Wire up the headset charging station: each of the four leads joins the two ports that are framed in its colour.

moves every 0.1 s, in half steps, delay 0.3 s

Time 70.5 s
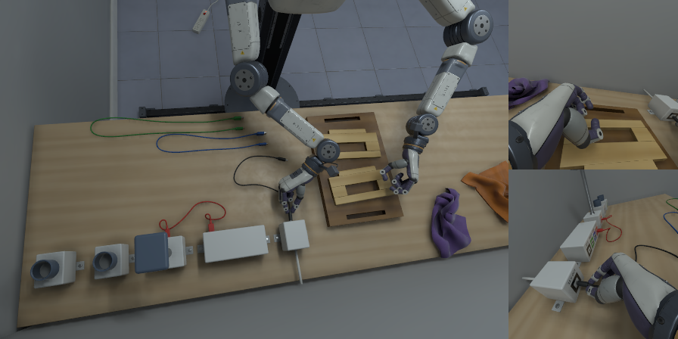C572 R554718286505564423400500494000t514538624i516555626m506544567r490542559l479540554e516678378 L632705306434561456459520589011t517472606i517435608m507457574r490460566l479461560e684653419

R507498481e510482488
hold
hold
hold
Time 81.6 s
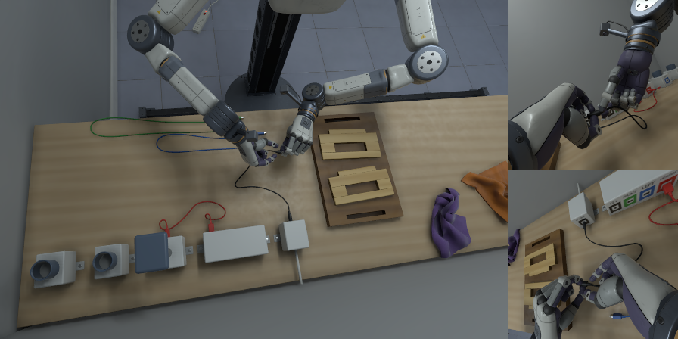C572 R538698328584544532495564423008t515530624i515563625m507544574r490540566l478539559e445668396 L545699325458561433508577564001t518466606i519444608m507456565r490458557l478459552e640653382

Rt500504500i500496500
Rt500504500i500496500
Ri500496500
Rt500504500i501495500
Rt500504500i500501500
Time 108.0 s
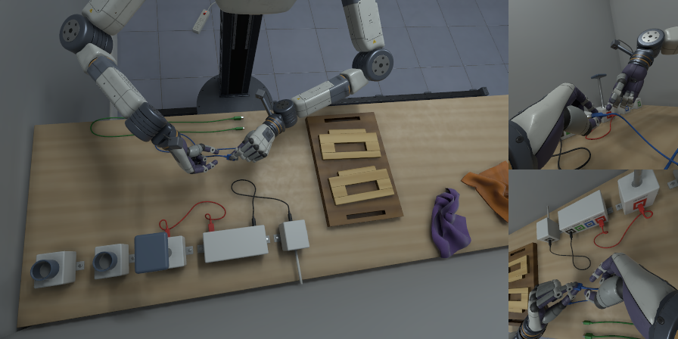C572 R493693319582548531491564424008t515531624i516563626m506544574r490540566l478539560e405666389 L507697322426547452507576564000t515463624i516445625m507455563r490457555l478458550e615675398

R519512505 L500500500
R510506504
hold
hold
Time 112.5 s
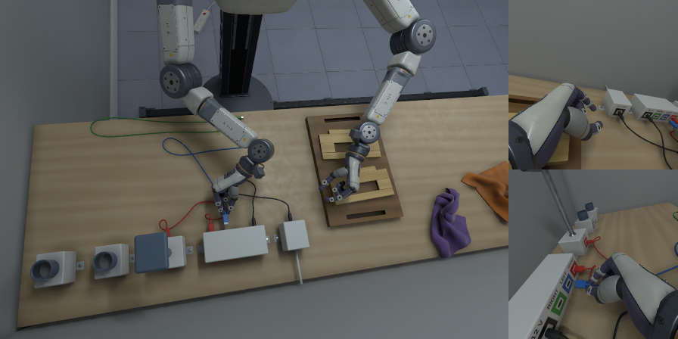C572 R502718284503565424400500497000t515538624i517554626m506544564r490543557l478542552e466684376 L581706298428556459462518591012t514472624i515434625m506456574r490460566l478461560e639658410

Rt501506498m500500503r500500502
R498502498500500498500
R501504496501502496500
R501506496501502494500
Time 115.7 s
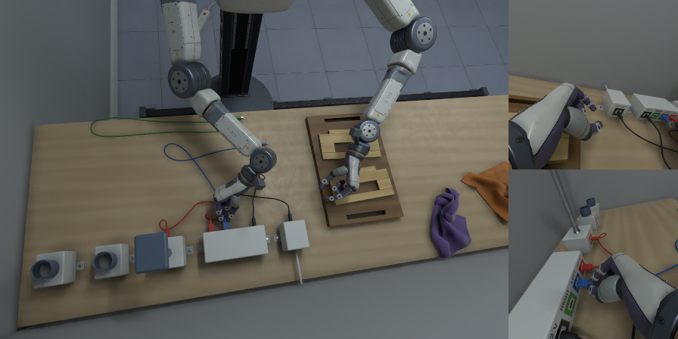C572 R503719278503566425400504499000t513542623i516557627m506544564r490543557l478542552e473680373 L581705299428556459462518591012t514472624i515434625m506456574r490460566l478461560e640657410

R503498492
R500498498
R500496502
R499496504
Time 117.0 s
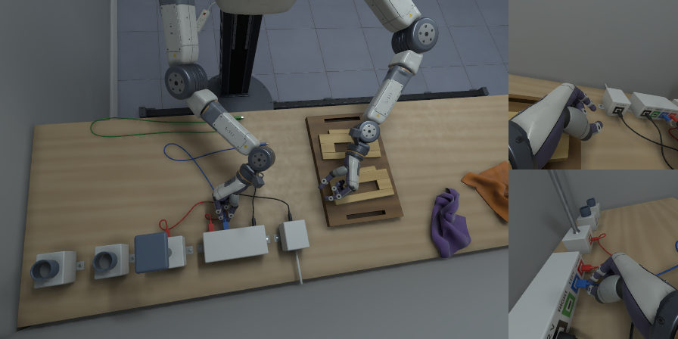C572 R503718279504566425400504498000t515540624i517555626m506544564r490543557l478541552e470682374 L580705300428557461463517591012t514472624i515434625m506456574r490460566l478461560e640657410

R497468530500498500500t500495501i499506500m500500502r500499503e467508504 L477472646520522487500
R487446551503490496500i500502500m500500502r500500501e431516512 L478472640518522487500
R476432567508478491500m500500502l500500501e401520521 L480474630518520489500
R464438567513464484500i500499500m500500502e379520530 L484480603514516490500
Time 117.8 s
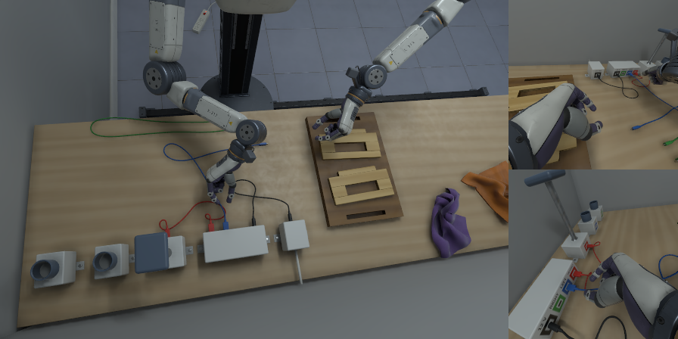C572 R499705292520569430402511482009t515530625i516564625m506544573r490541566l478539560e453686378 L574696348432572488485502599012t514472624i515434625m506456574r490460566l478461560e655625427

R462480532518446479500e392472536
R462480534518446479500
R462480532518446479500
R464482532518446479500
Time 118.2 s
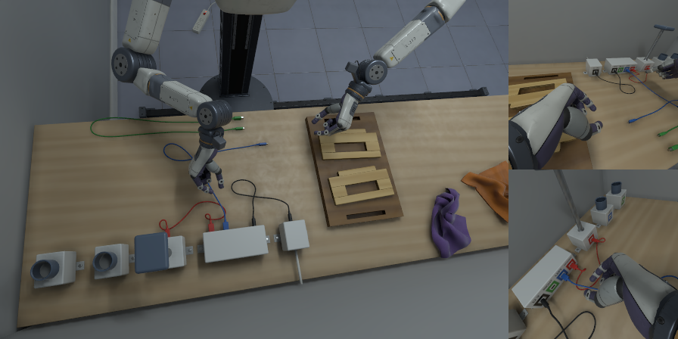C572 R493702300551571452417528452008t515530625i515563625m506544574r490541566l478539560e431685385 L573696350432573490486501599012t514472624i515434625m506456574r490460566l478461560e655622429

R464482530520446477500
R464484530520446477500
R464482530520446477500
R467484529518448479500
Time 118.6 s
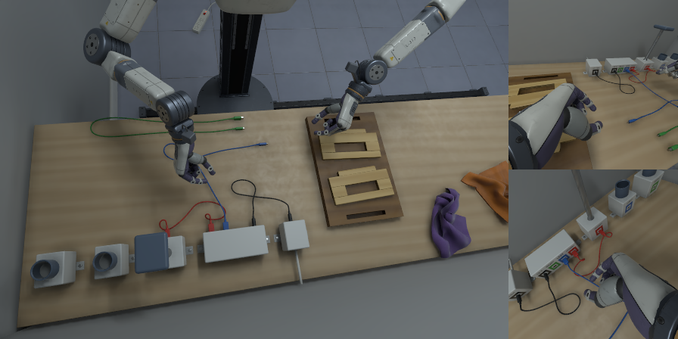C572 R486697308574566486446546430008t515530625i515563625m506544574r490541566l478539560e410676392 L573696350432573490486501599012t514472624i515434625m506456574r490460566l478461560e655622429

R471482527516452480500
R478488523513462484500
R485490518508474489500
R492496509505486495500
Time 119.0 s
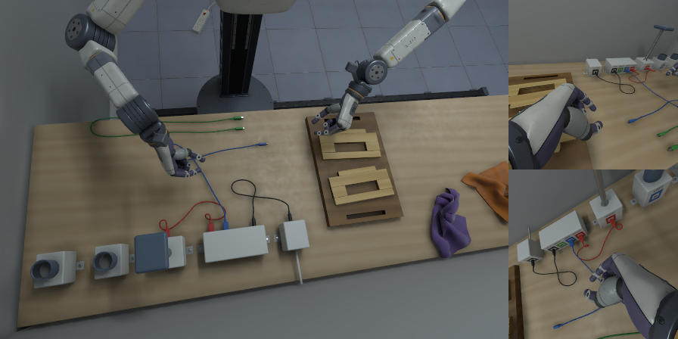C572 R480694315582554520478560423008t515530625i515563625m506544574r490541566l478539560e404670395 L573696350432573490486501599012t514472624i515434625m506456574r490460566l478461560e655622429

R497498504
hold
hold
B500499500
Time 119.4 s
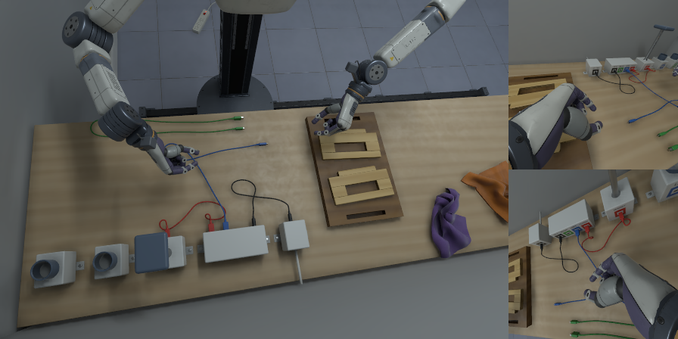C572 R478692317581549531491564424008t515530625i515563625m506544574r490541566l478539560e403669394 L573696350432573490486501599012t514472624i515434625m506456574r490460566l478461560e655622429

B500490500
B500475500
B500459500
B501449500
B501448500
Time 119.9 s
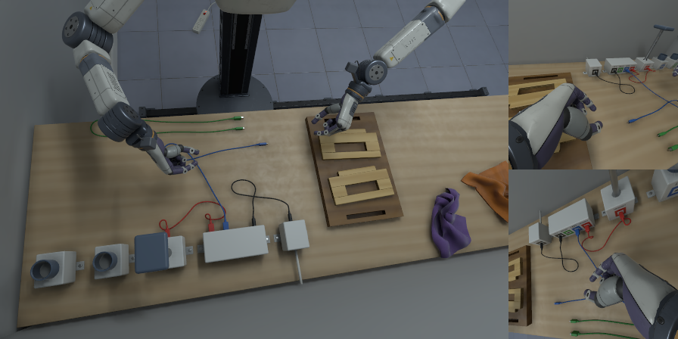C572 R478692317581549532491564424008t515530625i515563625m506544574r490541566l478539560e402669394 L573696350432573490486501599012t514472624i515434625m506456574r490460566l478461560e654622429

B500456500
B499471501
B500488501
hold
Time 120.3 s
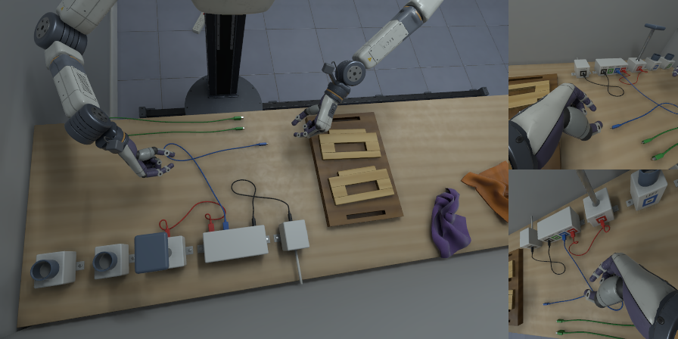C572 R458693314581549532491564424008t515530625i515563625m506544574r490541566l478539560e384669391 L553696347433573490487501599012t514472624i515434625m506456574r490460566l478461560e636622426

hold
hold
hold
hold
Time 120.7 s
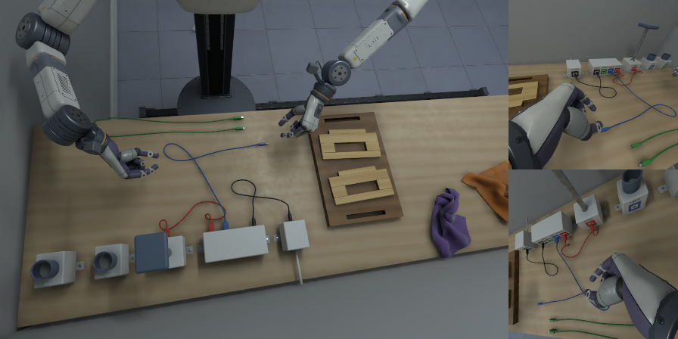C572 R452692313581549532491564424008t515530625i515563625m506544574r490541566l478539560e377669390 L547696346432573490486501599012t514472624i515434625m506456574r490460566l478461560e628622425

hold
hold
hold
hold
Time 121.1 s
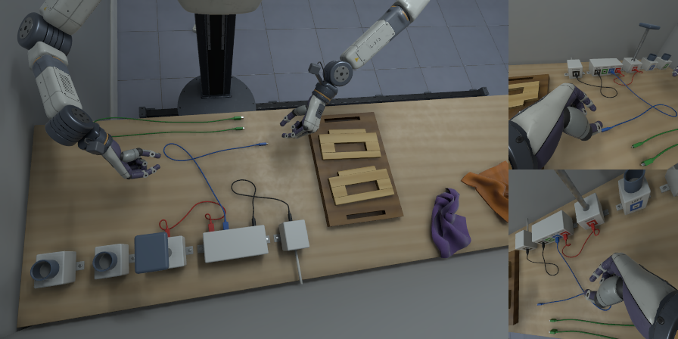C572 R452692314581549532491564424008t515530625i515563625m506544574r490541566l478539560e377669390 L547696346433573490486501599012t514472624i515434625m506456574r490460566l478461560e629622425

L500520500
L500542500
L502570500
L502580500
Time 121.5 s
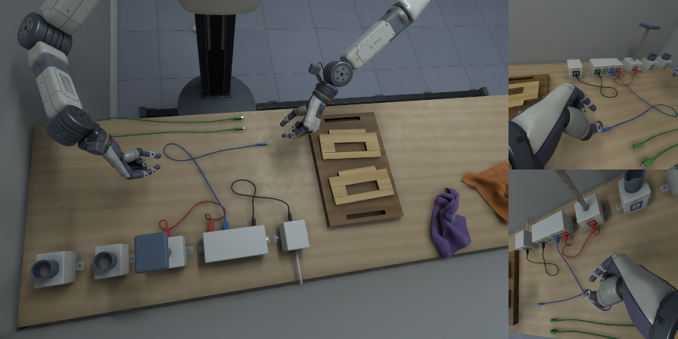C572 R452692313581549532491564424008t515530625i515563625m506544574r490541566l478539560e377669390 L547696346432573490486501599012t514472624i515434625m506456574r490460566l478461560e628622425

L502572500
L500548500
L500524500
hold
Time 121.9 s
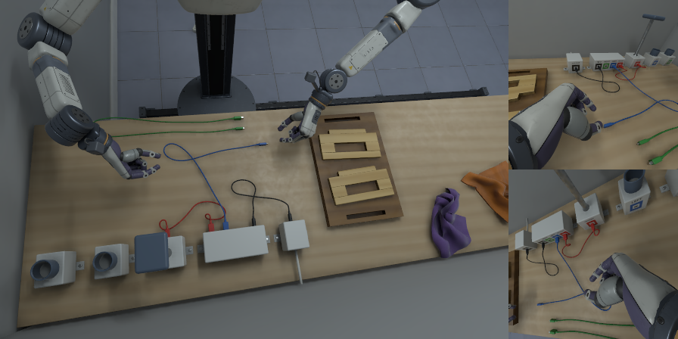C572 R452692313581549532491564424008t515530625i515563625m506544574r490541566l478539560e377669390 L547707346432573490487500599012t514472624i515434625m506456574r490460566l478461560e628631424

hold
hold
L486506498502500500500
L472516497
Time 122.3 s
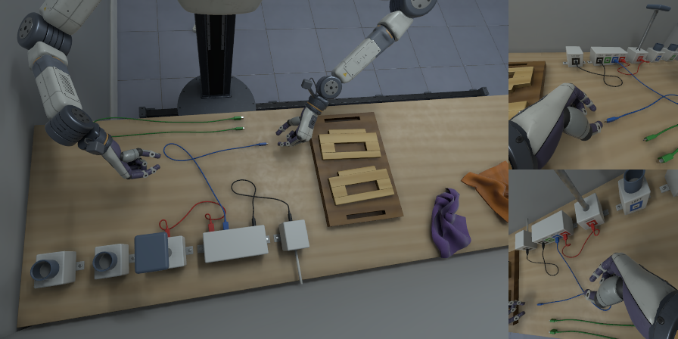C572 R452692313581549532491564424008t515530625i515563625m506544574r490541566l478539560e377669390 L547713346432573490486501599012t514472624i515434625m506456574r490460566l478461560e627637424

L458526495e484524465
L456532495500498500500
L459534493
L466534496
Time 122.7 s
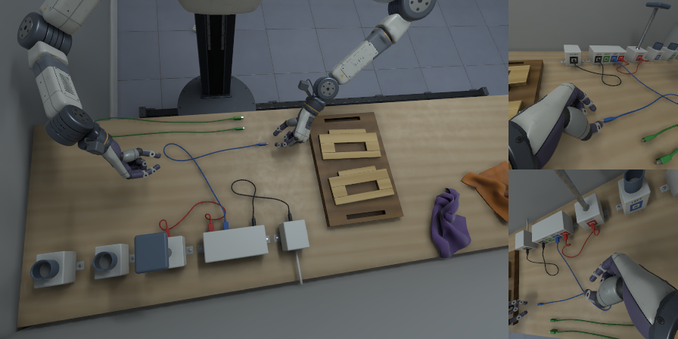C572 R452692314581549532491564424008t515530625i515563625m506544574r490541566l478539560e377669390 L544715346432573491486500599012t514472624i515434625m506456574r490460566l478461560e627638422

L476526496
L486518500
L494510499
L498504500
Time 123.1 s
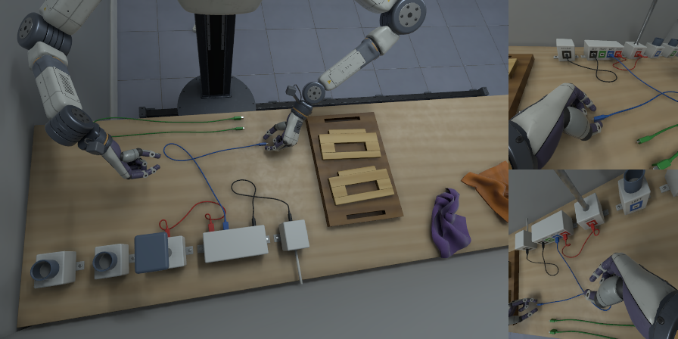C572 R452692313581549532491564424008t515530625i515563625m506544574r490541566l478539560e377669390 L537721345432573490486500599012t514472624i515434625m506456574r490460566l478461560e623645417

hold
hold
Lt501496500i501505500
hold
Li500505500
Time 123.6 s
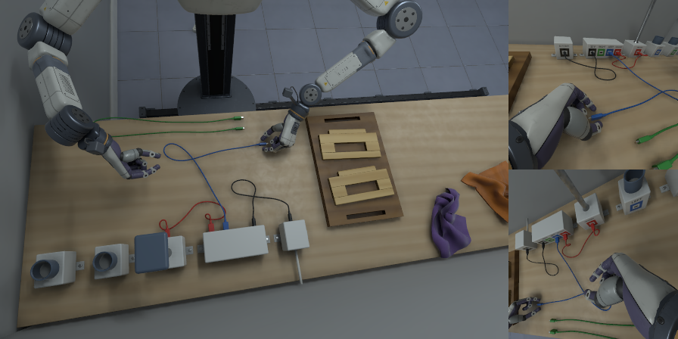C572 R452692313581549532491564424008t515530625i515563625m506544574r490541566l478539560e377669390 L535723345432573490486500599012t514472624i515434625m506456574r490460566l478461560e622647415

Lt500497500i500505500
Lt500497500i500505500
Lt500497500i501505500
Lt500497500i501506500
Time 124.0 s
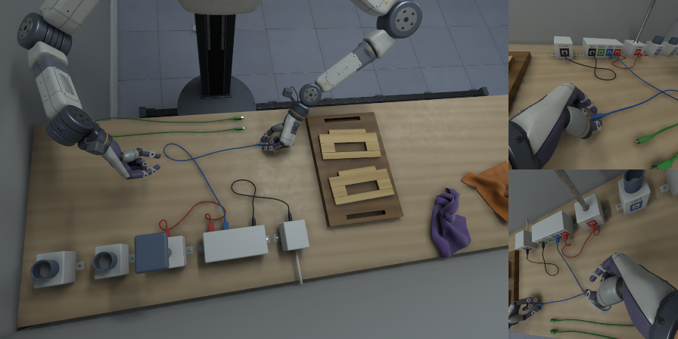C572 R452692313581549532491564424008t515530625i515563625m506544574r490541566l478539560e377669390 L535723345432573490486500599006t515469624i516439626m506456574r490460566l478461560e622647415

Lt500497500i501505500
Lt500496500i501506499
Lt500497499
Lt501491497i502510496m500500498r500500498l501500498
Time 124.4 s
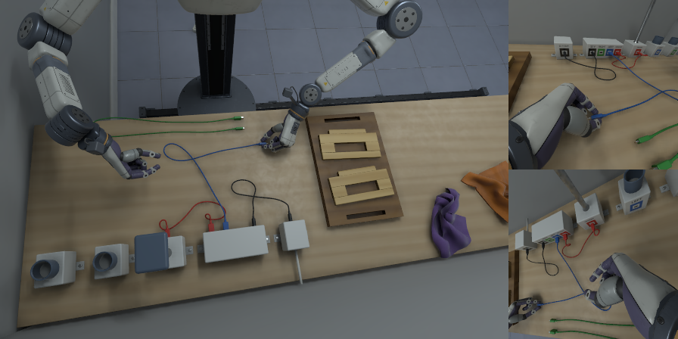C572 R452692313581549532491564424008t515530625i515563625m506544574r490541566l478539560e377669390 L535723345432573490486500599000t515465624i516445626m506456574r490460566l478461560e622647415

Lt501484494i502516493m500500497r500500497
Lt501483494i502516493l501500497
Lt502483494i503517493m500500497r500500497l501500497
L500494500m500500497r500500497
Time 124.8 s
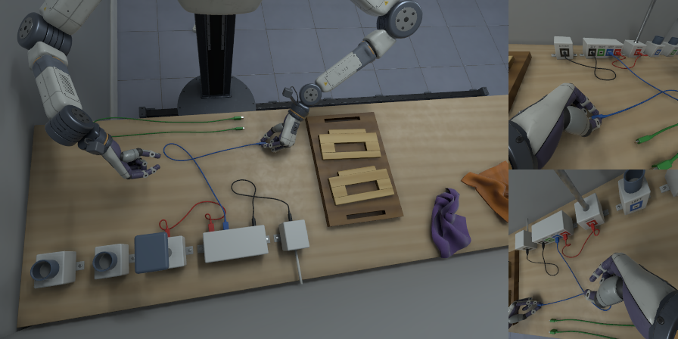C572 R452692313581549532491564424008t515530625i515563625m506544574r490541566l478539560e377669390 L535723345432573490486500599000t515465624i517447625m506456572r490460564l479461558e622647415

L500480500m500500497l500500498
L490460496496502499500m500500497r500500497l500500498
L474436487488504500500
L447430477478506500500m500500497r500499497l500499498e492494478
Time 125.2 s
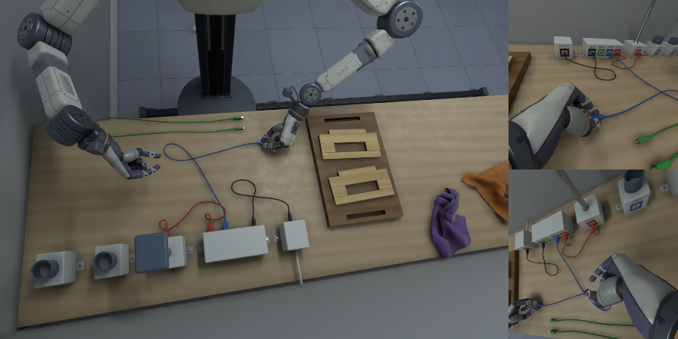C572 R452692313581549532491564424008t515530625i515563625m506544574r490541566l478539560e377669390 L535722345432573490486500599000t515464624i519447626m506456569r490460561l479461555e622647415

L423440466465510500500e476524465
L406458459458512499500t504484494m500500497l500499498e461554457
L398468456453514500500r499499498e451572457
L398472454453512500500e444576458
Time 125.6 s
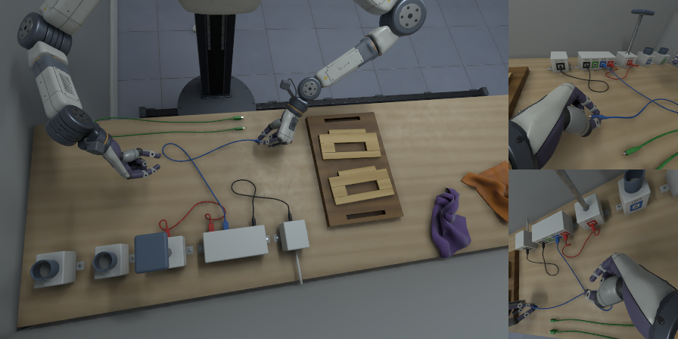C572 R452692314581549532491564424008t515530625i515563625m506544574r490541566l478539560e377669390 L527710341432572484489513599000t514464624i519447626m506456566r491459558l479460553e621645412

L398472454451514500500m500499498l500499499e438576461
R508500501 L396474454451512500500e430576461
R522500504 L398474454451514500500t505484495m500499499r500498499e425572465
R544502505 L398476456453512502500e421568466
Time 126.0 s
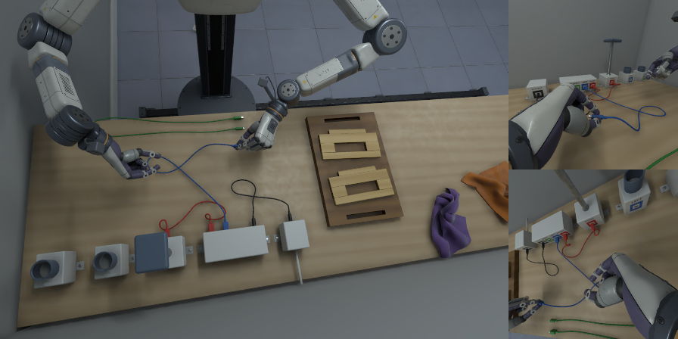C572 R452692313581549532491564424008t515530625i515563625m506544574r490541566l478539560e377669390 L507704332431565469498542591000t515464624i519447626m506456563r490458556l478460551e611659403

R561502509 L406478457455512500500e420560470
R563502509 L419480464463510502500e427546473
R549502508 L442486474472508499500
R528502505 L466492486484504499500
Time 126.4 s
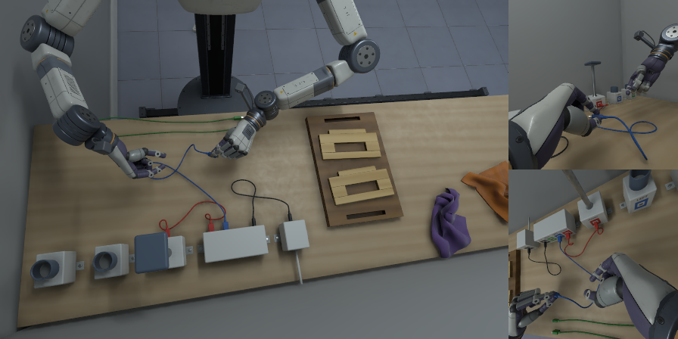C572 R457693314581549532491564424008t515530625i515563625m506544574r490541566l478539560e378670389 L491700324428555458505565576000t516464624i519447626m506455562r490457556l478459551e600668398

hold
Lt505483494l500499500
R500500500
hold
